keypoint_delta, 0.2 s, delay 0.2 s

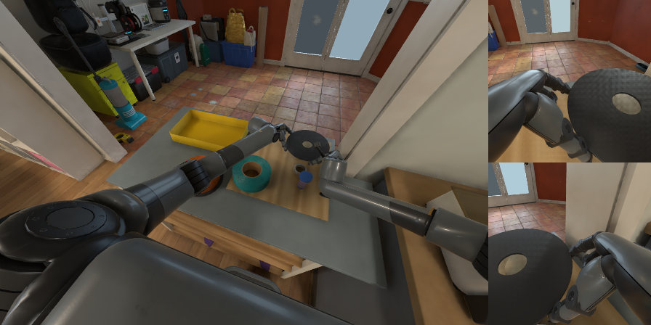R 348 568 472, -16 82 54, 93 -6 37, 59, tips 17 -5 123, 28 98 125, 6 44 75, -13 40 66. L 215 568 596, 59 80 -14, -30 5 -95, 64, tips 16 8 123, 29 -101 125, 6 -44 75, -13 -40 66. Base. Camera 1437, 0 78 62, 100 0 0

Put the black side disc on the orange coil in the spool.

R498497502503500501494500499t502501500i499494501m500500500r500500501 L503498498500500502500500493t501499501i499506502m500500500r500500500
